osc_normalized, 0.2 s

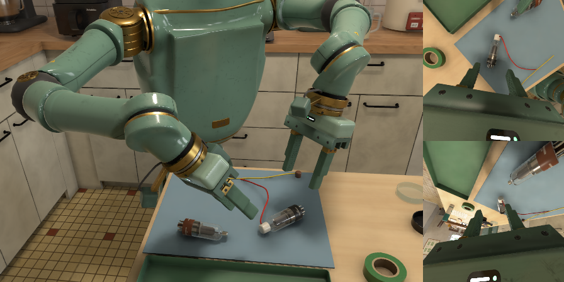R 608 -224 89, 24 57 -79, -94 -7 -34, 50. L 600 -84 102, 2 -28 -96, -100 -7 0, 58. Camera 1011 -487 484, -77 41 -49, 48 88 -2

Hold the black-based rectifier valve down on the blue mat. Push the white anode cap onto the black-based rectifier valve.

[-0.001, -0.013, 0.028, 0.000, 0.000, 0.000, 0.10, -0.004, 0.003, 0.035, 0.000, 0.000, 0.000, -0.05]
